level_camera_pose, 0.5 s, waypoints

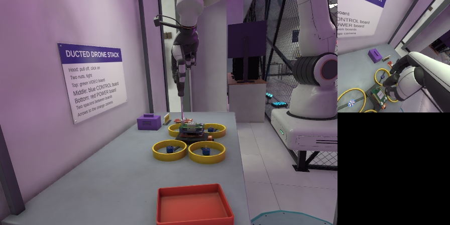R 43 71 837, -2 100 -1, -11 1 99, 46, tips 21 33 176, 34 100 178, 9 100 178, -14 57 94, -30 55 84. Base. Camera 1215, -2 25 97, 100 8 0
R511518459498600499489501599046t500500500i500500500m500500500r500500500l500500500 B500500500

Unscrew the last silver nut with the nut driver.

R511519459500600499579501561037t500504500i499495500m500495500
